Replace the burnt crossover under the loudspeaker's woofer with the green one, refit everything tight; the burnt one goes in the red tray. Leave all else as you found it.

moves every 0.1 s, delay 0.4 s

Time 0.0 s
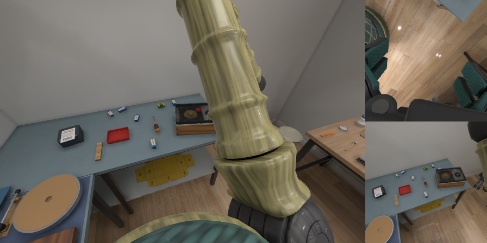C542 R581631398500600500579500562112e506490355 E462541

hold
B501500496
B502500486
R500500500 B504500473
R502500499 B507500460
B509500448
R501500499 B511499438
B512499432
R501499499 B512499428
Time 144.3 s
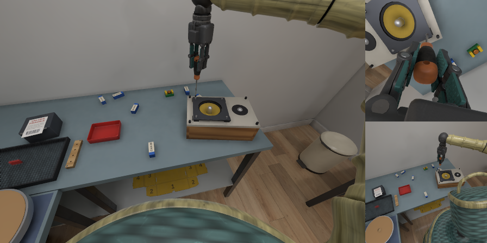C546 R517566399500600500435500576030e616517331 E503546

R499499500500552499500e492481491
R499499500500552499500
R500500500500553500500e492481490
R500499500501552500500e492481490
R500499499501552499500
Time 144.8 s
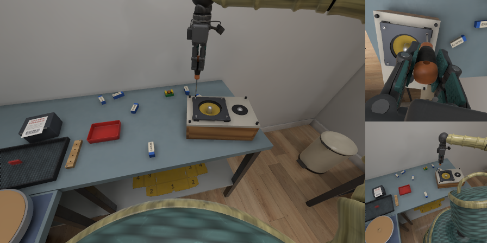C546 R517566399500600500528500596030e613507326 E503546

R499499499500553500500e488479489
R499499500500553500500
R501500500500553500500e485480489
R500499500500552499500
R500499499500552499500e482479488
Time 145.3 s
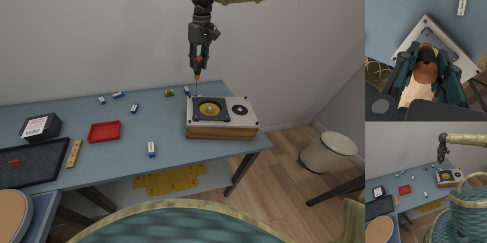C546 R517566399500600500595500530030e607496321 E503546

R500499499500553499500
R500499500500553500500e478478486
R500499500501549500500
R500503500500530500500e486489493
R499506499500511500500
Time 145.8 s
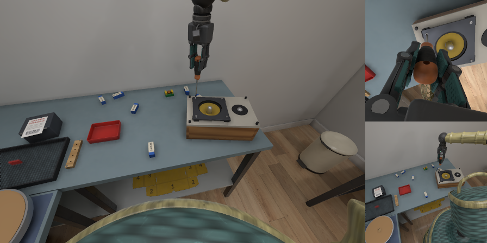C546 R517566399500600500570500429030e597482313 E503546

R500506500
hold
R500503500
hold
R500503501500496499500
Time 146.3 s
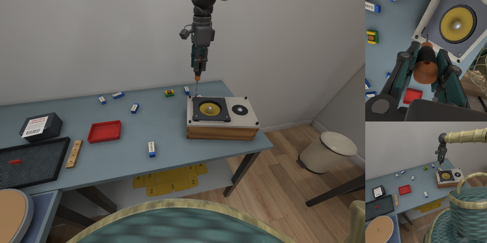C546 R517567399500600500521500402030e590477310 E503546

R500503500500477499500e511511508
R500503501500458500500
R500503501500449501500e525524515
R500503501500447501500
R499503500500447501500e522525515
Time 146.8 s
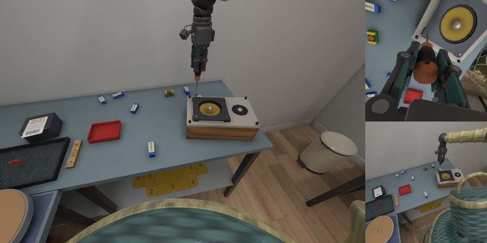C546 R517567399500600500522500402030e590477310 E503546

R499503500500447501500
R500503501500447501500e520525514
R500503500500447501500
R500503500499447501500e517525513
R500503500499447501500
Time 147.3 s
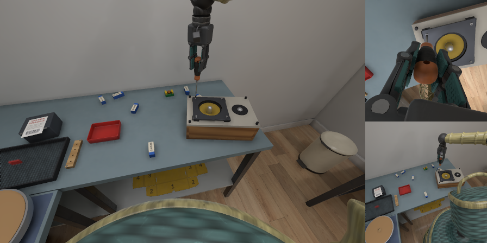C546 R517567399501600500589499455030e601488317 E503546

R500503500499447501500e514525512
R501503500499447501500
R501503500499447501500e511523511
R500503500499447501500
R500503500500447500500e508522510
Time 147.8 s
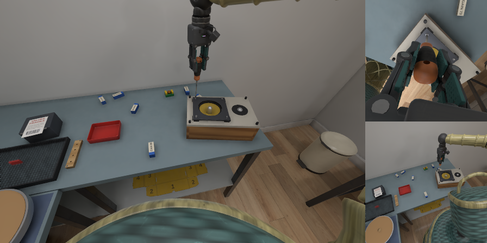C546 R517567399501600501587499549030e609499323 E503546

R500503500500447500500
R501503501499447501500e508522509
R501503501499447501500
R500503501500447500500e505520509
R500503501500447500500
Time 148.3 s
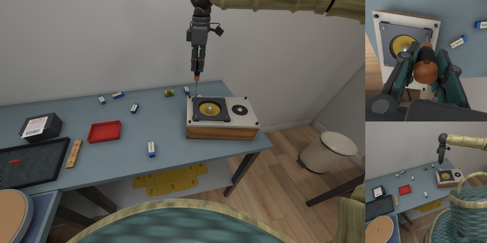C546 R517567399500600501509499600030e614510328 E503546

R500503501500446500500e504519508
R501503501500446501500
R500503501500447501500e504519507
R500503501500447500500
R499503501500447500500e502516506
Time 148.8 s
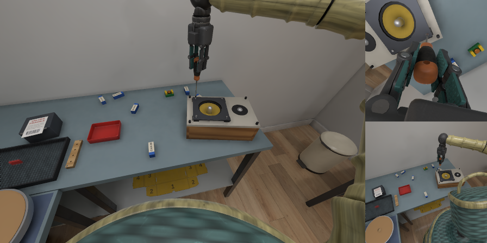C546 R517567399500600500422500563030e616519332 E503546

R500502500500451500500
R500498500500469501500
R503493500e503503500
R514489499500505500500e510499494
R528488498500515500500e519496487
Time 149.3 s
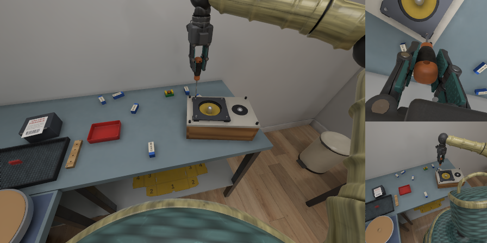C546 R517567400501600500408500461030e617528336 E503546

R538492498500518500500e526498482
R542497498500518500500e528501481
R541500499500518499500e527502481
R541499498500519499500e526500480
R541499498500519500500e526502480
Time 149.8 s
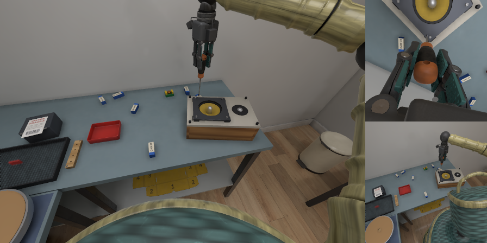C546 R525563399500600500409500458030e624528331 E503546

R539499498500520500500e523502481
R524500499500532499500e513497487
R507500500500545499500e502491493
R497499500500550499500e498488495
R498499500500551499500
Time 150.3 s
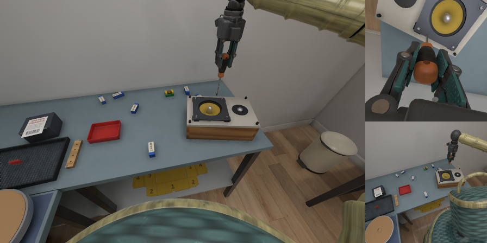C546 R545563398500600500401500489030e636529323 E503546

R500499500500551500500e498487495
R500499500500551500500
R499499500500552499500e498488495
R499499500500552499500
R499500500500551500500e497487494
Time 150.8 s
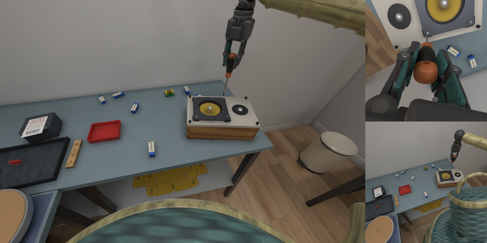C546 R552563398500600500429500570030e639523317 E503546

R500499500500552500500e497487494
R500499500500552500500
R499499500500552499500e495485494
R499499499500551499500
R500499500500552499500e495486493
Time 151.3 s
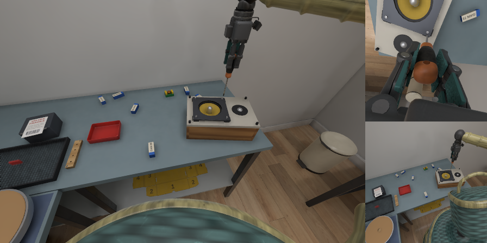C546 R552563398500600500508500600030e638517315 E503546

R500499500500552500500
R500500500500552500500e493484493
R500499499500552499500
R500499499500548499500e492484493
R499499500501529500500
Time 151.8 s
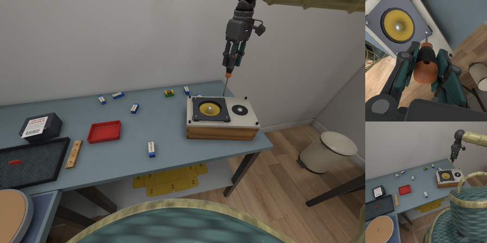C546 R552563399500600500591500541030e634508311 E503546

R500500500500510500500
hold
R499499500500500500500
R498500499
R497506499
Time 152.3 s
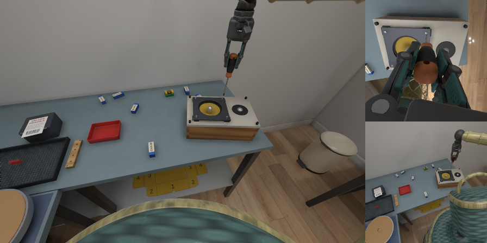C546 R552563398500600501595500468030e631501308 E503546

R497511499
R497513500
R499511500
R500507500
Re503504501
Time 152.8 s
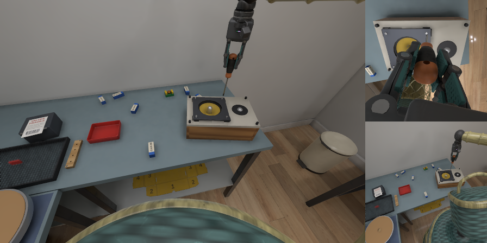C546 R551564398500600500594500467030e631502308 E503546

hold
hold
R499503500500478500500
R499503500500455501500e509518507
R500503500500446501500
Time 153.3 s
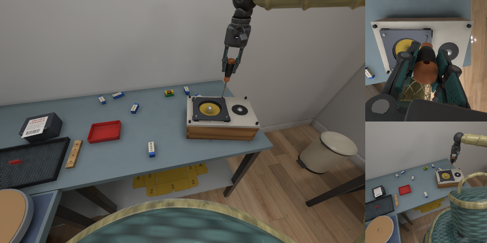C546 R551568398500600501595500467030e631503309 E503546

R500503500499446502500e510521508
R500503500500447501500e510522508
R499503500500447501500
R500503500499447501500e508518506
R500503500499447501500
